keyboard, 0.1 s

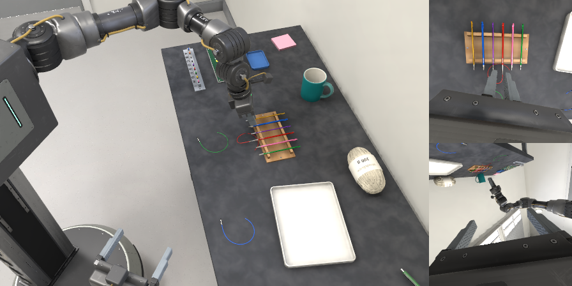R -180 839 390, 38 7 92, -92 0 38, 110. L 90 972 866, 30 95 -1, 2 -1 -100, 16. Camera 1081, -2 78 62, 100 3 0

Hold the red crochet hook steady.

L> d10 f7 s5 q2 j1
